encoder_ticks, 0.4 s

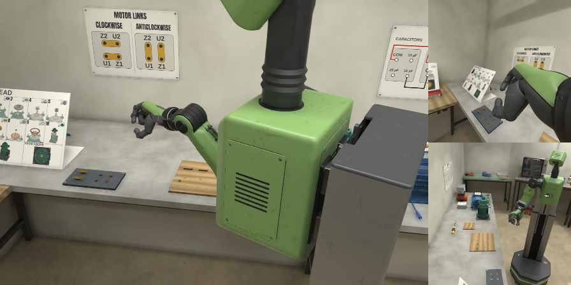R joints 14 14 128 -69 45, 585 -213 292, 67 23 -71, 70 -51 50, 11, tips 17 29 107, 18 65 108, 7 44 74, -10 40 66. Torso joints 768. Base. Camera -152 510 767, 47 -75 -46, -84 -54 2
2211,2209,3502,1267,2563,11,17,29,107,18,65,108,7,44,74,-10,40,66,768,0,0,2048

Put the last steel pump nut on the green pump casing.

2214,2206,3501,1265,2559,10,17,29,107,18,65,108,7,44,74,-10,40,66,768,0,0,1992
